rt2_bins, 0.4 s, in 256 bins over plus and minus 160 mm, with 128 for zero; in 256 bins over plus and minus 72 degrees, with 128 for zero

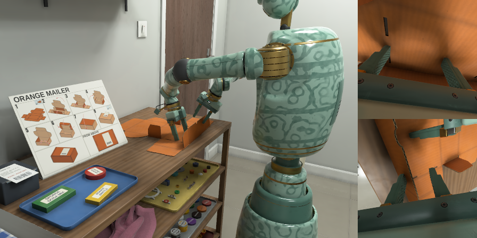R 433 -73 72, 47 0 -88, 88 2 47, 45. L 474 48 17, -33 0 -95, 2 -100 0, 100. Base. Camera -98 1323 535, 40 -87 -30, -90 -43 3

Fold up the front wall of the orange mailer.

0 145 129 118 128 134 127 151 128 128 128 128 128 128 22 128 128 128
